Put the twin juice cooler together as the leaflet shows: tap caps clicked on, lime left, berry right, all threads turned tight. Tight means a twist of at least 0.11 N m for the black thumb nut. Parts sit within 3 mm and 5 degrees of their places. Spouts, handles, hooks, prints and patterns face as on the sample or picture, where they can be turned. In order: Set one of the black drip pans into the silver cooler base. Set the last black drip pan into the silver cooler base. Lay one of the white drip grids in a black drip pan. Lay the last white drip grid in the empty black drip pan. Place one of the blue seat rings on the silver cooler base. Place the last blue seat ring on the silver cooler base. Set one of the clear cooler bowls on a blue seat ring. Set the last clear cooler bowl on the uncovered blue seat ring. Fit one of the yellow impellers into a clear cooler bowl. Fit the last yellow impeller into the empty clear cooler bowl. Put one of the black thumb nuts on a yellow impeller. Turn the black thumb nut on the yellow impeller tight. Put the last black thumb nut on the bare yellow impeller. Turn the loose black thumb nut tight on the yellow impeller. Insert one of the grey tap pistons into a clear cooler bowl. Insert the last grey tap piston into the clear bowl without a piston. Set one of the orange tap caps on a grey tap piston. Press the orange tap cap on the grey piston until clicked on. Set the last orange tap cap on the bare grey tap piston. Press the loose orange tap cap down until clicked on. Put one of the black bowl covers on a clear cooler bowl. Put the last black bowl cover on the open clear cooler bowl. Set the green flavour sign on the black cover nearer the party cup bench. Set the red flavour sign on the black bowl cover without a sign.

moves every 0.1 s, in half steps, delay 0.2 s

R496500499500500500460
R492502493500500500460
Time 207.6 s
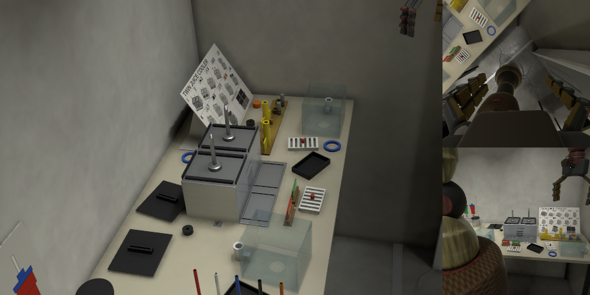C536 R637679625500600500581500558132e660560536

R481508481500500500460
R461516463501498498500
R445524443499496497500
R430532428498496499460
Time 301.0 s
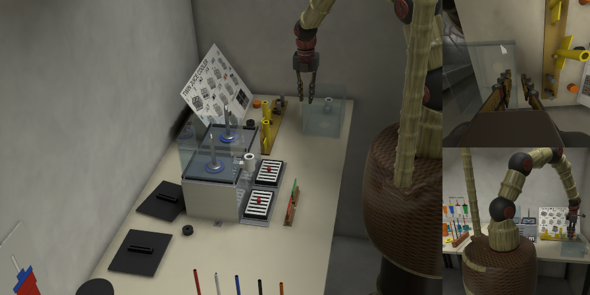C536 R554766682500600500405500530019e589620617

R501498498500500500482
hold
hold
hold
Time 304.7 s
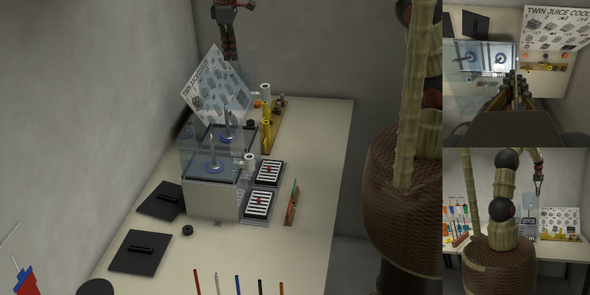C536 R486690629500600502521498598003e575595576

R503566499
R503578499
R503576499
R505562497
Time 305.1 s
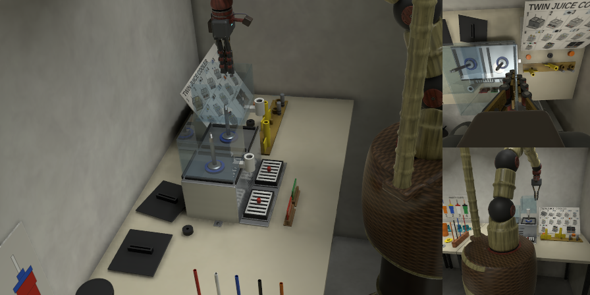C536 R484702628500600502527498596003e571598577

R504540499497500501500
R507522498
R506510500
hold
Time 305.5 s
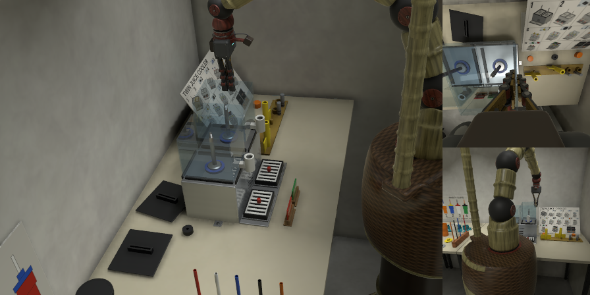C536 R483717627500600502527498596003e567602579

hold
hold
R503494497496500501500
hold
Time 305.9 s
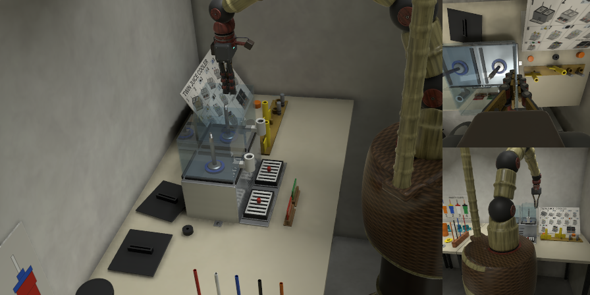C536 R484719628500600501527499596003e567603580

hold
hold
R504492499
hold
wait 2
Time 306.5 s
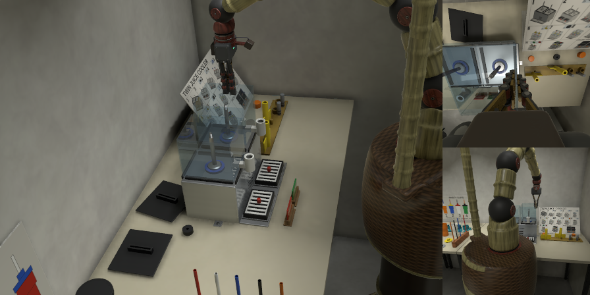C536 R484719627500600501526500596003e567603580

hold
hold
R504492499
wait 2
R504494499
R504496499
R504502499
R504510499
R504514499
R504514499
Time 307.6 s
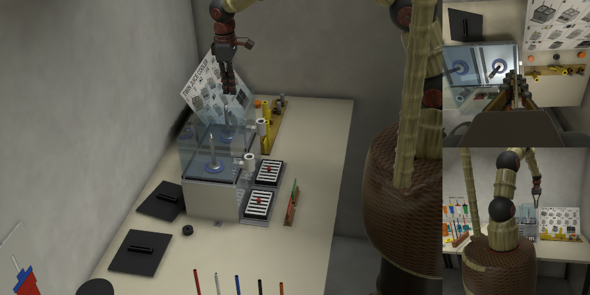C536 R484720628500600501526500596003e567603580

R504510499
R504506499
R504502499
hold
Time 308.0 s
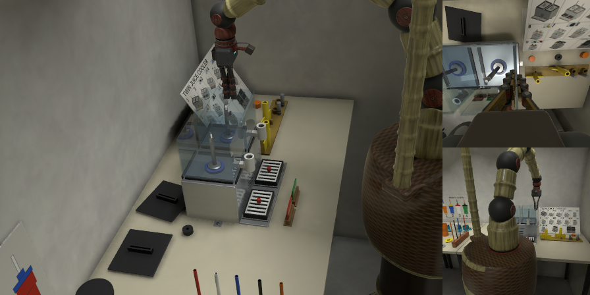C536 R484724628500600500526500596003e566605581

R503496499
hold
R503498499503500499510
R504498499503500499507
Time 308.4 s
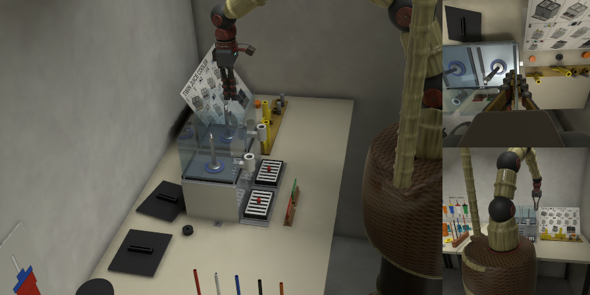C536 R484725628499600499527501596003e565605581

hold
hold
hold
hold
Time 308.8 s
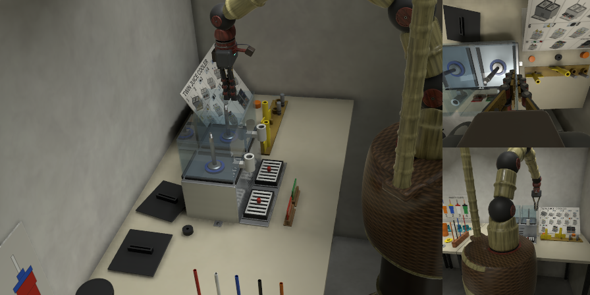C536 R484725628500600501526499596004e565605581

hold
hold
R503480499
R504460499
R504440501
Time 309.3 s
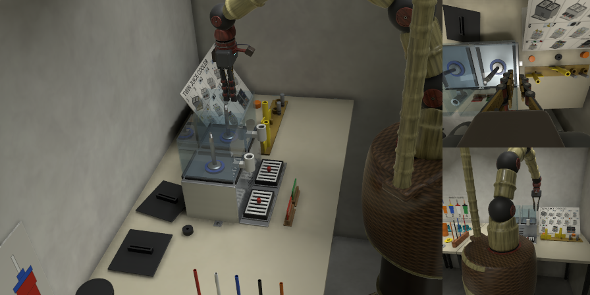C536 R484726628500600501526499596013e565605581

R507432504499502502537
R512442514
R518462529500502500500
R529482549500504500500
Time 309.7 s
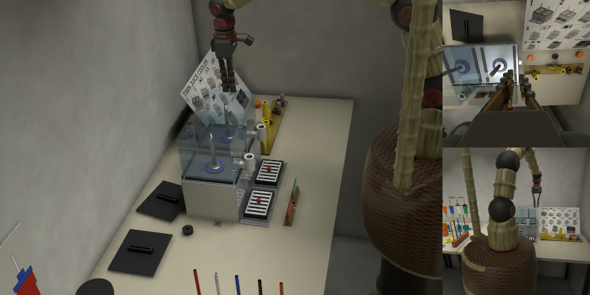C536 R484715628499600501527500596013e569601579

R537496564500506500500
R543518570500506500500
R543540570500506500500
R544564568501506498500
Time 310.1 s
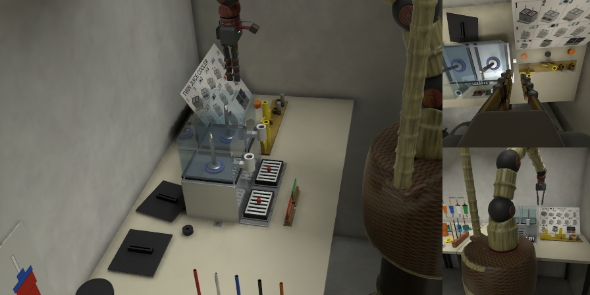C536 R490710638499600500530500595026e572601583

R541578569501506498500
R541588569502506501500
R542590572502508501500
R546590573502508501500
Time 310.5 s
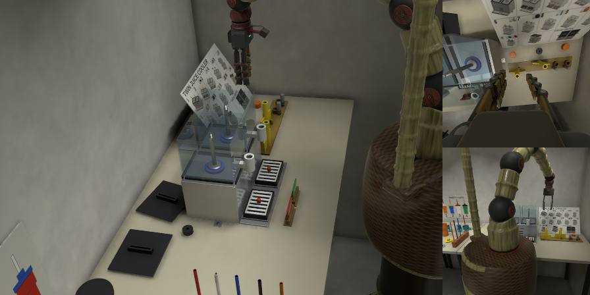C536 R498724654500600499534500594050e571607593

R546588573502506501500
R542582568502506501500
R536574559502506501500
R528556544
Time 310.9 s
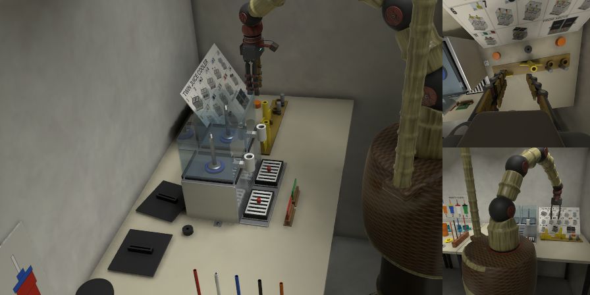C536 R507744670500600499539500592050e570618606

R521536532502502501500
R514518517
R508510507
R503502503
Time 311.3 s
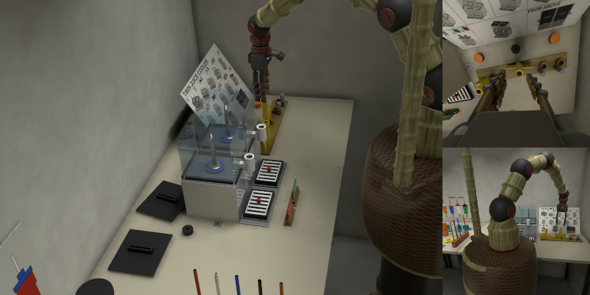C536 R513757681500600499542501591050e570627614

R502498501502500501500
hold
hold
hold
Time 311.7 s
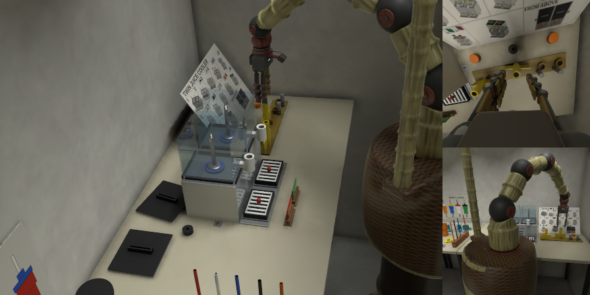C536 R514759682500600500542500591050e570629615

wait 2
R504510499500500500488
R504524499
R504538499
R502542501
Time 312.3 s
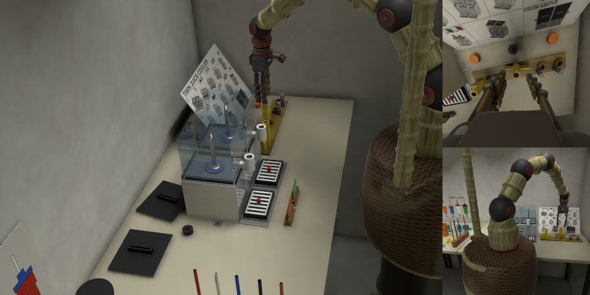C536 R514760682500600500542500591050e569629616

R503536499
R503522499
R503508499
hold
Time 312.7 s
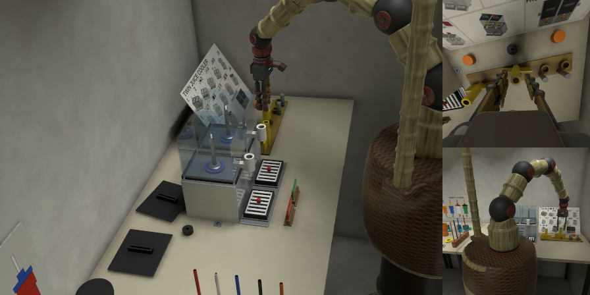C536 R514769682500600500542500591038e568635618

hold
R504496499500500500480
hold
hold
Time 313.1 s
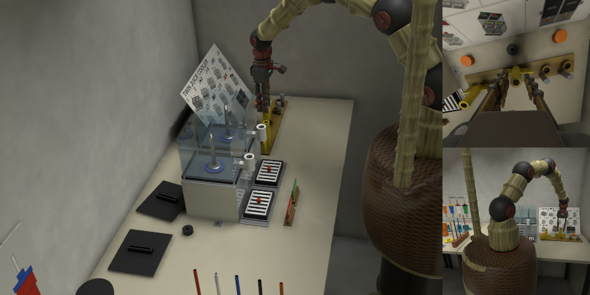C536 R514771682500600500542500591038e567635618

hold
hold
hold
hold
hold
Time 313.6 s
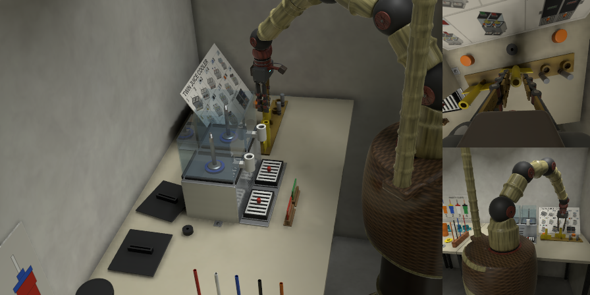C536 R514771682500600500542500591028e567635618

hold
R503496499500500500495
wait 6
R503480499
R503462499
